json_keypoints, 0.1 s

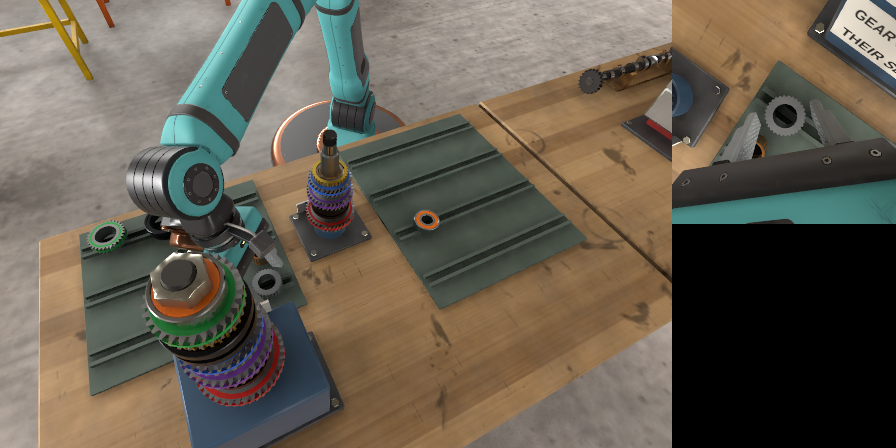R 733 -434 27, 22 29 -93, 79 -61 0, 64. Camera 1014 -424 559, -54 21 -82, 34 94 1
{"arm": {"points": [706.9, -468.3, 138.7, 700.0, -408.4, 26.9, 766.3, -459.4, 26.8]}}

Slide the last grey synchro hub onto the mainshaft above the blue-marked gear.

{"arm": {"points": [707.4, -468.2, 139.1, 703.7, -410.8, 27.2, 763.6, -456.9, 27.1]}}
